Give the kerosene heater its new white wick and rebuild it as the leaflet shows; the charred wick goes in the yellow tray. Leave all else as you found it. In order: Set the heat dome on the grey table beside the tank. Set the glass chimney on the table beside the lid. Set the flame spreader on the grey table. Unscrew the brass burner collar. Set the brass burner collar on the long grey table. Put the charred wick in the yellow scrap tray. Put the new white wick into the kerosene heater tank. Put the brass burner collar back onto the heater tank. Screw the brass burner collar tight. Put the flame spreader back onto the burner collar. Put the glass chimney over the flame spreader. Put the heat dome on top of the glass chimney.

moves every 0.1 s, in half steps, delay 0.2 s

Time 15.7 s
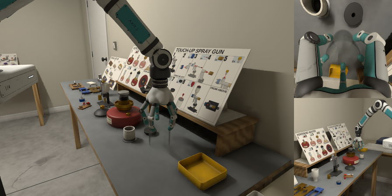C517 R510580415500600500598500480094t500445646i552483646m533544646r468544646l449483646e437447400

R499488498
R499472498
R497458499500504500500
R494448501500514500500
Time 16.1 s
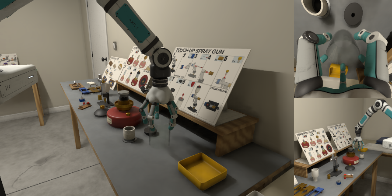C517 R510578415500600500598500480098t500443646i554482646m534546646r466546646l446483646e437446400

R486446511500524500500t500504500i497501500m498497500r502497500l504501500
R475450529500530500500t500507500i493502500m496494500r504494500l507502500
R461456547500534500500t500510500i490503500m494492500r506492500l510503500
R445462564500536500500t500506500i494502500m496495500r504495500l506502500
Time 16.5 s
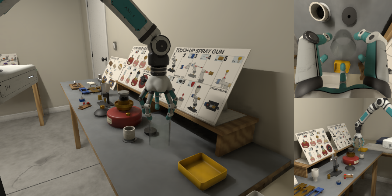C517 R507566418500600500593500464092t500447646i552483646m532544646r468544646l448483646e430438401

R438466575500536500500t500504499i494502499m496495499r504495499l507502499
R436472579500536500500t500501500i500500501m499500500r501500500l500500501
R435476577501536502500t500503501i497501501m498498501r502498501l503501501
R435476577501536502500t500503500i496502500m497496500r503496500l504501500
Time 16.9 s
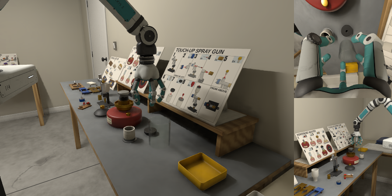C517 R496559433501600499582499442078t500453646i545485646m528538646r472538646l456486646e423432405

R433476578501536502500t500510498i486505496m492488497r509488497l514505496
R434476580501536502500t500501500i498501500m500499500r501499500l501500500
R436478576502536499500i502499501m501502501
R440484571502536499500
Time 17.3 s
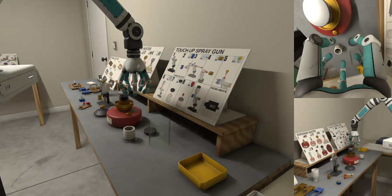C517 R482555451500600499563500422063t500460645i537488645m523532645r478531645l463488645e414427412

R449488562501532502500
R458496547501526502500
R472504531501518502500
R485512514
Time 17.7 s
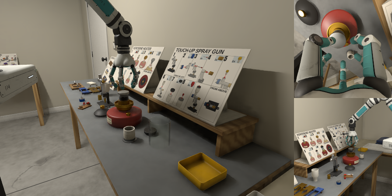C517 R470552466500600499541499409071t500456646i541487647m525536647r475536647l458486647e407425417

R493512504
R497506499502500499500
R499502498
hold
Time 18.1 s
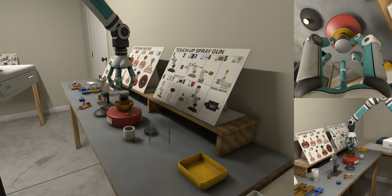C517 R467554470500600500536500407071t500456647i542486647m525536647r475536647l458486647e407426420

hold
hold
R498506497
R498516497t500502500i498501500m499498500r501498500l502501500
R499524498t500505500i495502500m497496500r503496500l505502500
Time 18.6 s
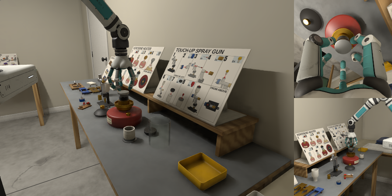C517 R467555470500600500535500407071t500456647i542486647m525536647r475536647l458486647e407426420

R499526498t500508500i492503500m495493500r505493500l508503500
R499522498t500510500i490503500m494491500r506491500l510503500
R498514497t500502499i497501499m499498499r501498499l503501499
R498506497t500505498i492502497m495493497r505493497l508503497
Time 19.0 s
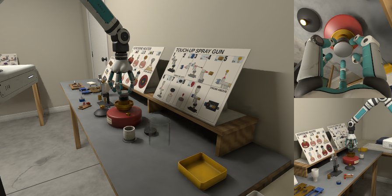C517 R467560470500600500535500407059t500463647i536489647m522531647r478531647l464488647e409429422

Rt500510496i486504494m492488494r509488494l514505494
Rt500513495i483506493m489485493r511486493l517506493
Rt500512496l516505494
hold
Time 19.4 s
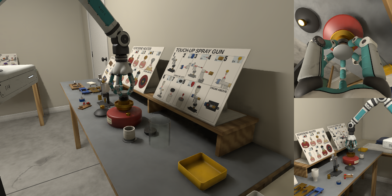C517 R467562470500600500535500407053t500465646i533489646m520528646r480528646l467489646e410429422

Rr509487494
R498496497
R498482497
R498464497
R497450495
R497446490
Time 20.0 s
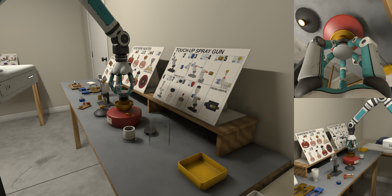C517 R467559470500600500535500407052t500466646i533489646m520528646r480528645l468490646e408427421

R493458481
R487476468
R479500450
R472522435
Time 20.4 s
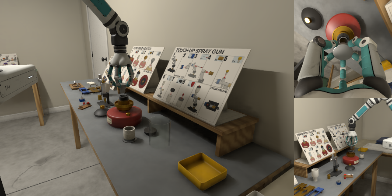C517 R466551468500600500536500407052t500466646i533490646m520528646r480528645l468490646e404424417

R468540424
R466552418
R466562418
R467566422
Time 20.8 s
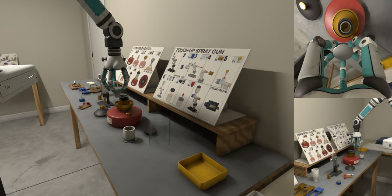C517 R460557452500600500536500407052t500466646i533490646m520528646r480528645l468490646e402420411

R469570425
R469574430
R474576441
R479574454
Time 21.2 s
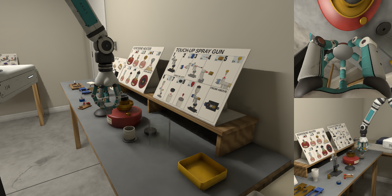C517 R453570438500600500535500407052t500466646i533490646m520528646r480528645l468490646e406422409

R487564471
R493548485
R499532494
R499520498
